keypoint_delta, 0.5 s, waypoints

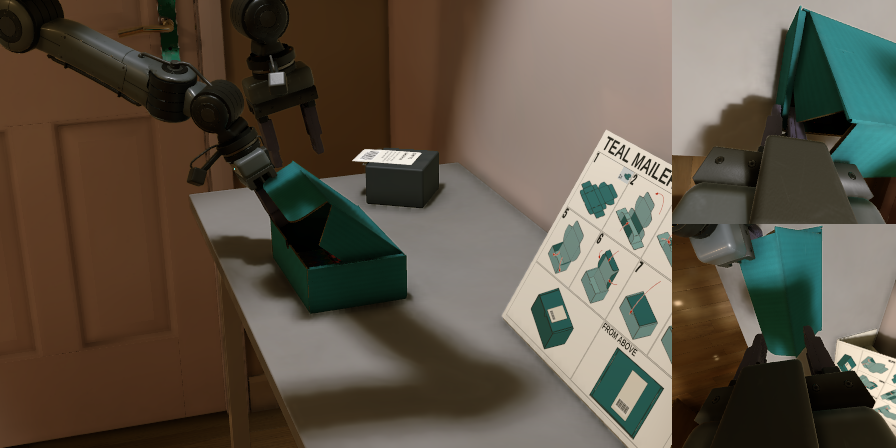R -76 484 1580, 20 98 6, 93 -21 29, 54. L -113 635 1709, 43 90 -3, 27 -16 -95, 11. Base. Camera 706, -1 36 93, 100 4 0

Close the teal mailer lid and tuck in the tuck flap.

R500500500499500500499500500 L495502496498501509498499500 B500500500
